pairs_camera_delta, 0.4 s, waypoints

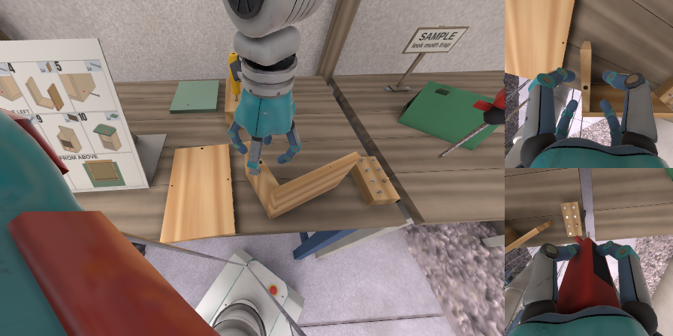R 356 -103 204, 0 56 83, 68 61 -41, 34, tips 0 -24 122, 22 0 122, 0 23 122, -26 0 122. L 18 -27 304, 0 57 82, 31 -78 54, 56, tips 0 35 123, 35 0 123, 0 -35 123, -35 0 123. Base. Head 35 55. Camera 1224, 0 -57 -82

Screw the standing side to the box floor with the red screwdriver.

R: position x=-68 y=-21 z=+51 rotation rx=+0.5 ry=-2.7 rz=-3.8 grip=-15 thumb thumb_x=-1 thumb_y=+39 thumb_z=-30 index index_x=-46 index_y=+0 index_z=-51 middle middle_x=-2 middle_y=-47 middle_z=-52 ring ring_x=+51 ring_y=+0 ring_z=-50 | L: position x=+0 y=+0 z=+0 rotation rx=+0.1 ry=+0.0 rz=-0.1 thumb thumb_x=+0 thumb_y=+0 thumb_z=+0 index index_x=+0 index_y=+0 index_z=+0 middle middle_x=+0 middle_y=+0 middle_z=+0 ring ring_x=+0 ring_y=+0 ring_z=+0 | base forward=+0 left=+0 turn_left=+0.0
